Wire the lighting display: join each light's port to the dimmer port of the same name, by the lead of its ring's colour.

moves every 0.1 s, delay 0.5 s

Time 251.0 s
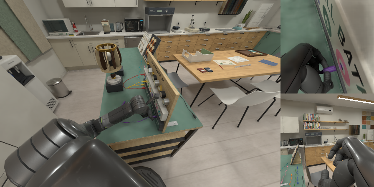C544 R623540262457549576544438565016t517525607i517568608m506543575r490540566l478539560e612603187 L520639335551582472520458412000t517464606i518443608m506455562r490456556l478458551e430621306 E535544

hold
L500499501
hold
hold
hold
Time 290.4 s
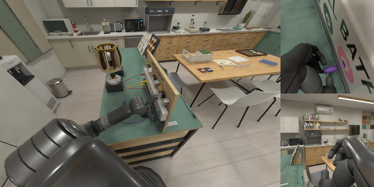C544 R623540262457549576544438565016t517525607i517568608m506543575r490540566l478539560e612603187 L519639335551582474519459411016t517475607i517432608m506457573r490459564l478460558e430622304 E535544

L460494535507482502500e476489500
L460499539507482503500e477490497
L460500539507482504500e479490497
L460500539507483504500e482490498
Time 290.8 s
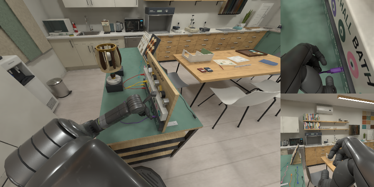C544 R623540262457549576544438565016t517525607i517568608m506543575r490540566l478539560e612603187 L512629336553584487533465412016t517475607i517432608m506457574r490460566l478461559e428620305 E535544

L461500539507483504500e485491499
L460500540507482505500e488492501
L461503538506482505500e492493501
L462509537506482505500e494496500
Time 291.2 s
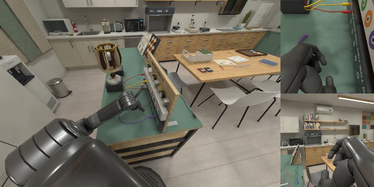C544 R623540262457549576544438565016t517525607i517568608m506543575r490540566l478539560e612603187 L497626350551586508554475420016t517475607i517432608m506457574r490460566l478461559e419616305 E535544

L468520531506482506500e499501497
L478536520506482506500e507510492
L487543509504485506500e511514490
L492538504503488505500e511513491
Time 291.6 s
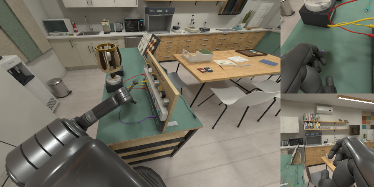C544 R623540262457549576544438565016t517525607i517568608m506543575r490540566l478539560e612603187 L481626366542587526573485433016t517475607i517432608m506457574r490460566l478461559e414613305 E535544

L495523503502492503500
hold
L499503501
hold
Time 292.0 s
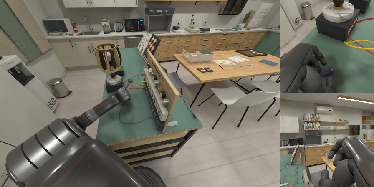C544 R623540262457549576544438565016t517525607i517568608m506543575r490540566l478539560e612603187 L469636377528587541587495452016t517475607i517432608m506457574r490460566l478461559e416615302 E535544

hold
L497505501
L494511503
L492518504501499501500
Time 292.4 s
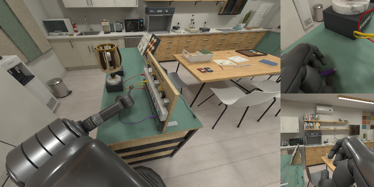C544 R623540262457549576544438565016t517525607i517568608m506543575r490540566l478539560e612603187 L467645378521587545592499460016t517475607i517432608m506457574r490460566l478461559e418617301 E535544

L492520504
L496518502
L498512501
L500506500
hold
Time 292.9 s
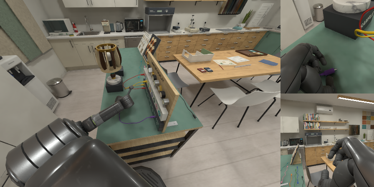C544 R623540262457549576544438565016t517525607i517568608m506543575r490540566l478539560e612603187 L466648379520587545592499460016t517475607i517432608m506457574r490460566l478461559e417618300 E535544

hold
Lt499500500
hold
Lt499495500i500505500
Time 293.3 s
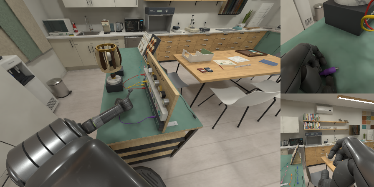C544 R623540262457549576544438565016t517525607i517568608m506543575r490540566l478539560e612603187 L464654380519586546592500461015t518475606i517432608m506457574r490460566l478461559e417619298 E535544

hold
hold
Lt500497500i501505500
Li501505500
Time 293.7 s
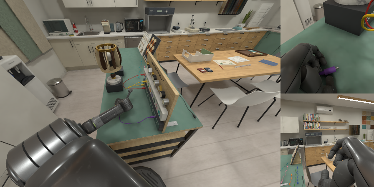C544 R623540262457549576544438565016t517525607i517568608m506543575r490540566l478539560e612603187 L464654380520586547592501461015t518475606i517432608m506457574r490460566l478461559e417619298 E535544

hold
Lt499498500i500505500
Lt499497500i500505500
Lt499496500
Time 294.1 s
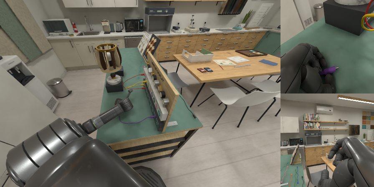C544 R623540262457549576544438565016t517525607i517568608m506543575r490540566l478539560e612603187 L464654380519586547592501461009t518470606i518436608m506457574r490460566l478461559e417619298 E535544

Lt499500500i500501500
Lt501490496i502509495m500500499r500500499l501500499
Lt502481489i504517488m500500497r500500497l501500497
Lt503474484i505523483
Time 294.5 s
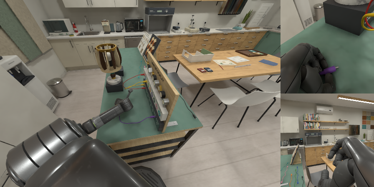C544 R623540262457549576544438565016t517525607i517568608m506543575r490540566l478539560e612603187 L464654380519586547592501461004t518468606i518442608m506457574r490460566l478461559e417619298 E535544

Lm500500497r500500497
Lm500500497r500500497l500500498
Lm500500497l500500498
Li505523482m500500497r500500497l500499498
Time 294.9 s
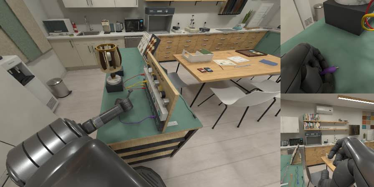C544 R623540262457549576544438565016t517525607i517568608m506543575r490540566l478539560e612603187 L464654380519586547592501461001t518467606i519444607m506457574r490460565l479461559e417619298 E535544

hold
Lm500500497r500499497l500499498
hold
hold
